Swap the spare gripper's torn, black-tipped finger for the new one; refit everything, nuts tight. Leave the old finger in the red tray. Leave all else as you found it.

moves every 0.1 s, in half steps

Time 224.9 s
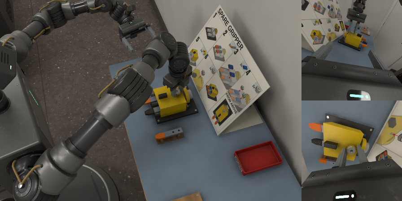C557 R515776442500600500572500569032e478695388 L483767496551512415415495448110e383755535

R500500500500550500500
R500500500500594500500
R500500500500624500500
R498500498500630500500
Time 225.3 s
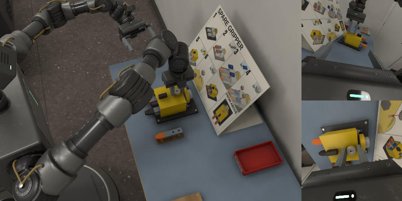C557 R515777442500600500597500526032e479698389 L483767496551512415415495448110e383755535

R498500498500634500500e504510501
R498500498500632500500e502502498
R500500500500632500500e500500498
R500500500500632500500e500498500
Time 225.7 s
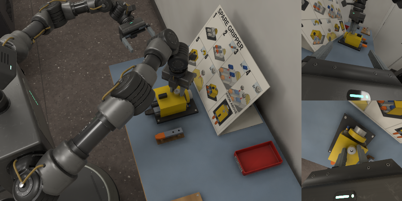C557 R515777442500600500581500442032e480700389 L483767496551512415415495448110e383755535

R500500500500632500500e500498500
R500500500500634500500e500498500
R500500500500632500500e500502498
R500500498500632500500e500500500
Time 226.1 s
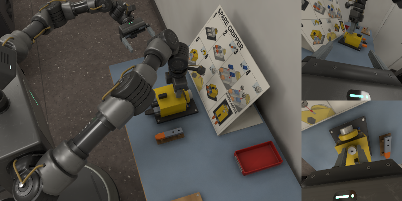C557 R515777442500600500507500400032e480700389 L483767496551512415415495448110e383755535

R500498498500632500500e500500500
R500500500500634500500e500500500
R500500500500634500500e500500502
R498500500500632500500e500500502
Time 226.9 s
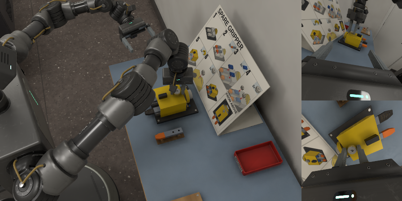C557 R515777442500600500401500512032e480700389 L483767496551512415415495448110e383755535

R500500500500632500500e498498500
R500500500500634500500e498498500
R498500500500632500500
R500500498500624500468e502510502
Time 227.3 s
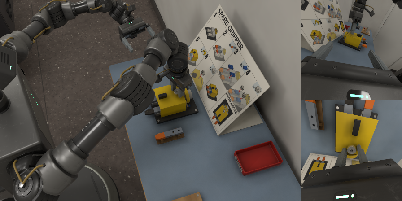C557 R515776442501600500446501584032e480700390 L483767496551512415415495448110e383755535

R500500500502584500500
hold
R498498500500508500500
R498498500500492500500
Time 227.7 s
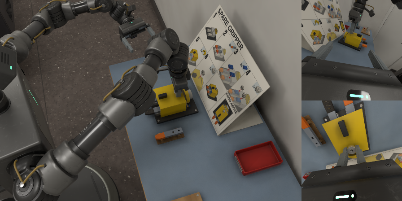C557 R515777442500600500480500598023e480701390 L483767496551512415415495448110e383755535

R500498500500452500500
R500498500500404500500
R500498500500376500500
R500498500500366500500
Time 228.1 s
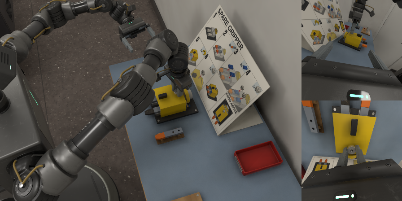C557 R515777442500600500435500576023e480698389 L483767496551512415415495448110e383755535

R500498500500368500500e495480495
R500498498500368500500e498492500
R500498498500368500500
R500498498500368500500e500498500
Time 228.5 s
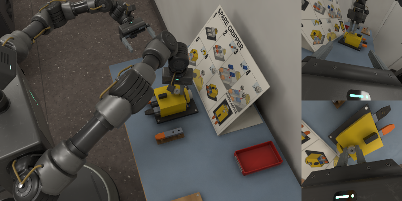C557 R515777442500600500400500498023e479696388 L483767496551512415415495448110e383755535

R500498498500368500500e500500502
R502498498500368500500e500502502
R502498498500368500500e498500502
R502498498500368500500e498498502
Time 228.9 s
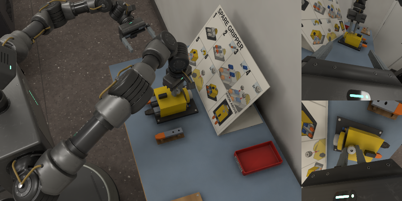C557 R515777442500600500438500422023e479696388 L483767496551512415415495448110e383755535

R502498498500368500500e500500502
R504498501500366498500e500500502
R504498501500368498500e500500500
R504498501500368498500e498498502
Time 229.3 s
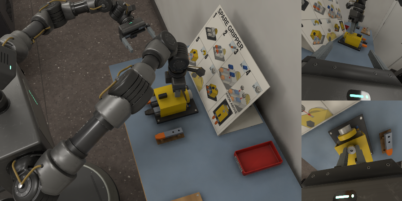C557 R515777441500600500520500402023e479696388 L483767496551512415415495448110e383755535

R504498501500368498500e500498500
R504498501500368498500e500500500
R503498503500366500500e498500500
R503498503500366500500e498500500
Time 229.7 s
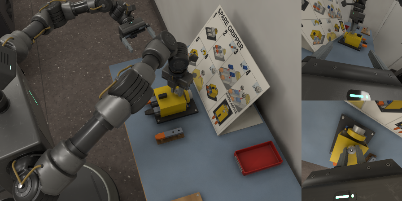C557 R515777441500600500588500452023e479696388 L483767496551512415415495448110e383755535

R502498502500366500500e498498500
R502498502502366500500e500498498
R502498502502368500500e500498498
R502498502500376500500e500502500
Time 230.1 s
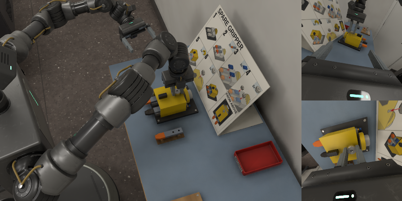C557 R515777441500600500592500538023e479695388 L483767495551512415415495448110e383755535

R502498502500418500500
R500498502500460500500
hold
hold
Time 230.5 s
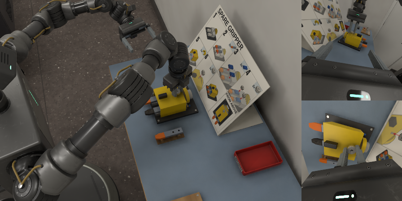C557 R515777441500600500572500569023e479695388 L483767496551512415415495448110e383755535

hold
R500498502502502500514
R500498502502502500508
hold
R500498502500500500500
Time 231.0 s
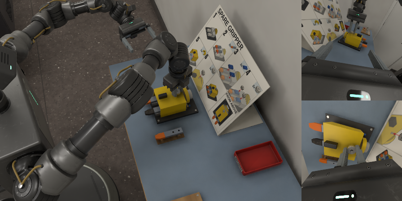C557 R515777441500600500572500569023e479695388 L483767496551512415415495448110e383755535

hold
hold
hold
hold
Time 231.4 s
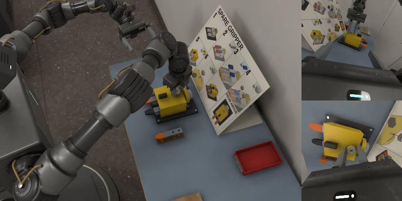C557 R515776442500600500572500569031e478695388 L483767496551512415415495448110e383755535

R500502500500526500500
R500500500500574500500
R500500500500612500500
R500500500500630500500
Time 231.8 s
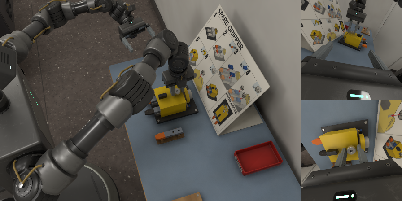C557 R515776442500600500597500525031e479698389 L483767496551512415415495448110e383755535

R498502498500632500500e503514503
R498500498500632500500e502504500
R500498498500632500500e500496498
R500498500500632500500e500500500
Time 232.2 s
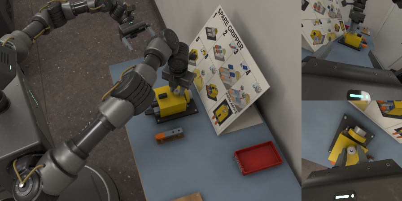C557 R515776442500600500581500442031e480700389 L483767496551512415415495448110e383755535

R500500500500632500500e500500500
R500502500500634500500e500498500
R500500500500632500500e500500500
R500500500500632500500e500500500
